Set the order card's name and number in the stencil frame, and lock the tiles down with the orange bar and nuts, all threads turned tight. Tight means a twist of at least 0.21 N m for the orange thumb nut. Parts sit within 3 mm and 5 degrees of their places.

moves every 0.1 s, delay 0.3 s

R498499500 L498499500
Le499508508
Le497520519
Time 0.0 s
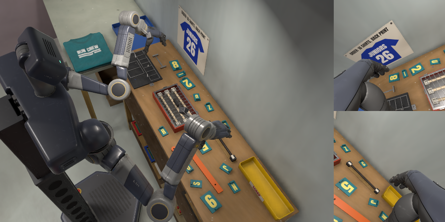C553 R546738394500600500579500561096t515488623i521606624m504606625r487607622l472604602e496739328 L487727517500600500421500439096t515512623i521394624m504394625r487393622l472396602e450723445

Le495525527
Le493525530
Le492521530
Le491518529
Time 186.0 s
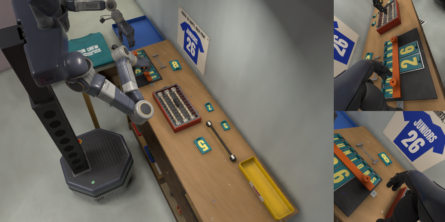C553 R466773521500600501575499566069t515505625i524589626m506589625r490540566l479539559e472752436 L438783598500600501421500562070t515496625i524411625m506411626r490460566l479461560e345730615

L482483508500468500500e473480489
L483484507499470500500
R500500499500499500500 L485486506499473500500
L491491503500483500500
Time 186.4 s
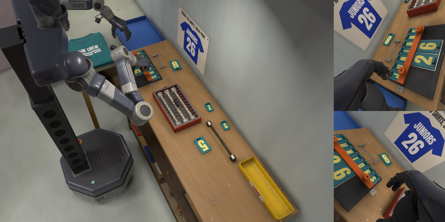C553 R465771520500600500574499568069t515504625i524589626m506589625r490540566l479539559e472750433 L430776602500600501401500516070t515496625i524411625m506411626r490460566l479461560e329723610

hold
hold
hold
hold
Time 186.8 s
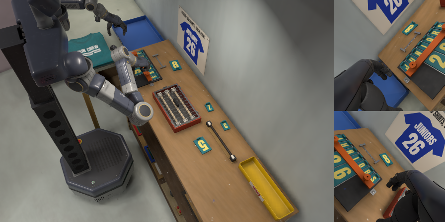C553 R466771520500600500573500568069t515504625i524589626m506589625r490540566l479539559e472750433 L425771604500600501401500485070t515496625i524411625m506411626r490460566l479461560e321718606

hold
R499499498
hold
hold
hold
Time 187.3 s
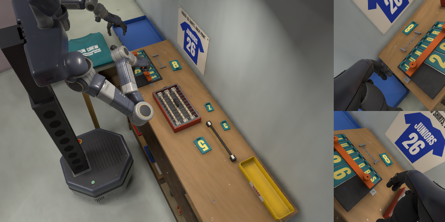C553 R466771520500600500573500568069t515504625i524589626m506589625r490540566l479539559e472750433 L425771604500600500401500485070t515496625i524411625m506411626r490460566l479461560e321717606

hold
hold
hold
hold
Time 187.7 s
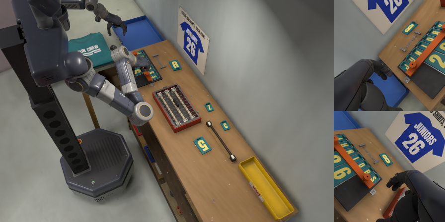C553 R466771520500600500573500568069t515504625i524589626m506589625r490540566l479539559e472750433 L425771604500600500401500485070t515496625i524411625m506411626r490460566l479461560e321717606

hold
hold
hold
hold
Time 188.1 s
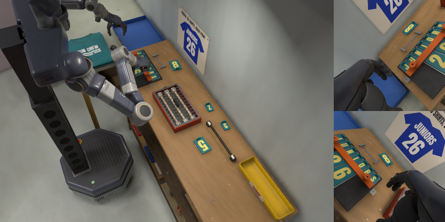C553 R466771520500600500573500568069t515504625i524589626m506589625r490540566l479539559e472750433 L425771604500600500401500485070t515496625i524411625m506411626r490460566l479461560e321717606

done
